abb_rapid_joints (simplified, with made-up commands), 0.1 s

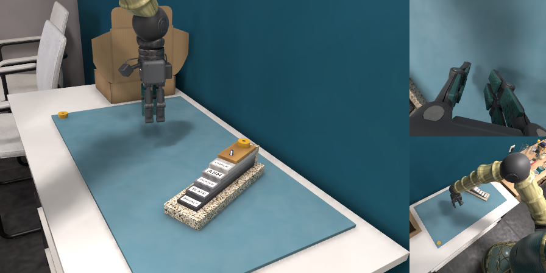R joints 139 -3 -6 105 8 -35 38, 739 -256 112, 0 -2 -100, 73 68 -1, 38. Torso joints 598. Base. Camera -57 -766 515, 82 37 -45, 43 -90 5
MoveAbsJ [139.2,-2.7,-5.8,104.8,8.3,-34.9,37.7], v10, fine, tool0;
g_MoveTo 38.0;
Set_torso [598.3];
Set_base [0.0,0.0,0.0];

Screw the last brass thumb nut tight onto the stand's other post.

MoveAbsJ [138.9,-4.4,-0.8,104.5,6.2,-34.4,33.4], v400, fine, tool0;
g_MoveTo 47.0;
Set_base [0.3,0.0,0.0];
